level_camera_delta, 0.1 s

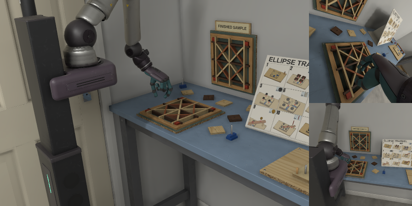R -16 533 1536, -5 100 2, 97 5 -25, 30, tips 15 25 124, 24 70 125, 6 69 125, -10 41 65, -22 39 60. Base. Camera 1508, -3 35 94, 100 8 0

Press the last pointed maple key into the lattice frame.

R432483493498512498501t500500500i500499500m500501500r500500499l500500500 B500500500
